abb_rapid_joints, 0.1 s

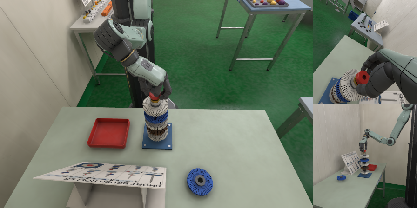R joints 47 18 100 40 -110 -69, 492 -262 340, 0 0 -100, 78 63 0, 43, tips 20 24 149, 31 86 150, 8 87 150, -13 52 68. Torso joints 822. Base. Camera 867 -500 783, -55 36 -75, 58 81 -4
MoveAbsJ [47.2,18.3,99.9,39.6,-110.0,-69.3], vmax, fine, tool0;
g_MoveTo 42.8;
Set_thumb [19.8,24.5,148.7];
Set_index [31.2,86.2,149.7];
Set_middle [7.9,86.5,149.7];
Set_ring [-13.3,52.0,67.5];
Set_torso [822.0];
Set_base [0.0,0.0,0.0];

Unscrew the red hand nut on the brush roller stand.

MoveAbsJ [46.4,12.3,108.5,33.0,-100.3,-51.2], vmax, fine, tool0;
g_MoveTo 52.2;
Set_thumb [18.8,18.5,148.7];
Set_index [31.2,92.2,149.6];
Set_middle [7.9,92.5,149.7];
Set_ring [-13.3,51.0,70.5];
